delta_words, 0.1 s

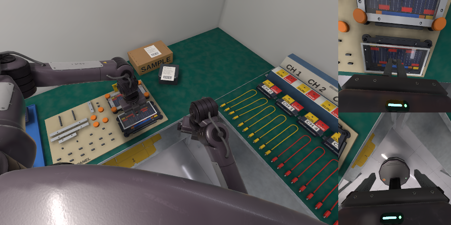R 102 579 235, 0 100 0, 98 0 -21, 110. L -166 654 399, -1 100 1, 86 0 52, 12. Camera 721, 0 85 52, 100 0 0

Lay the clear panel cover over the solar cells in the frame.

R left 1 L right 5 down 5 tipright 1 close 4
